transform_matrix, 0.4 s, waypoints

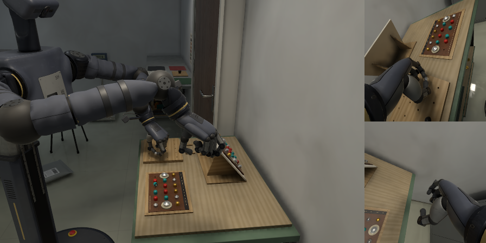R 701 -220 253, 0 0 -100, 100 0 0, 28, tips 16 17 107, 16 77 108, 6 43 74, -10 40 66, -21 39 59. L 470 118 44, -1 0 -100, -90 43 1, 2, tips 18 -34 106, 19 -58 108, 7 -45 63, -10 -43 56, -22 -42 51. Base. Camera 782 -857 625, -19 90 -39, 98 21 1
right matrix: -0.003 1.000 -0.004 0.701 1.000 0.003 -0.003 -0.220 -0.003 -0.004 -1.000 0.253; gripper: 0.028; thumb: 0.016 0.017 0.107; index: 0.016 0.077 0.108; middle: 0.006 0.043 0.074; ring: -0.010 0.040 0.066; little: -0.021 0.039 0.059
left matrix: -0.432 -0.902 -0.007 0.470 -0.902 0.432 0.005 0.118 -0.001 0.008 -1.000 0.044; gripper: 0.002; thumb: 0.018 -0.034 0.106; index: 0.019 -0.058 0.108; middle: 0.007 -0.045 0.063; ring: -0.010 -0.043 0.056; little: -0.022 -0.042 0.051
base: 0.000 0.000 0.000

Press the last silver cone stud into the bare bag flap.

right matrix: -0.003 1.000 -0.004 0.701 1.000 0.003 -0.002 -0.220 -0.002 -0.004 -1.000 0.254; thumb: 0.016 0.017 0.106; little: -0.021 0.039 0.058
left matrix: -0.554 -0.833 -0.004 0.494 -0.833 0.554 0.006 0.030 -0.003 0.007 -1.000 0.041; gripper: 0.000; thumb: 0.019 -0.042 0.102; index: 0.020 -0.049 0.103; middle: 0.007 -0.044 0.063; little: -0.021 -0.041 0.051
